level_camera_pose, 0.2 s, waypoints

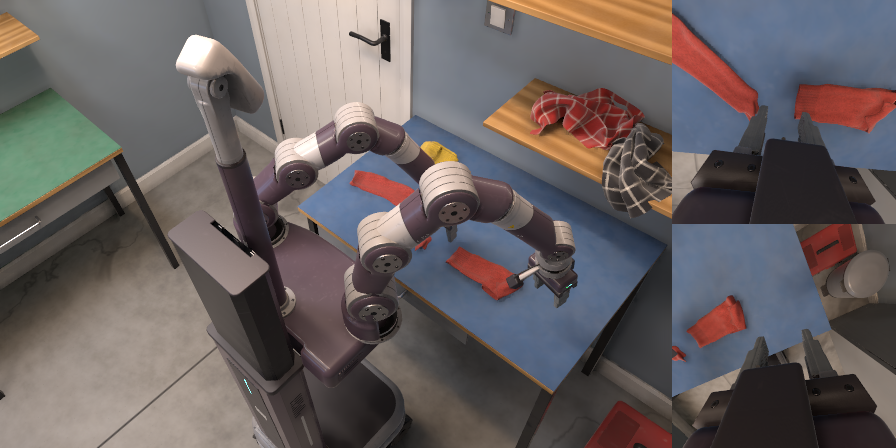R 382 1097 696, 18 98 11, 49 1 -87, 50. L 187 1215 982, 15 98 9, 70 -5 -71, 45. Base. Camera 2066, -7 76 65, 100 9 0
R595774424518598511549501413050 L547804495515598509570495429045 B500500500

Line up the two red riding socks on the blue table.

R598774421518598511549501413050 L552810490516598508570494429045
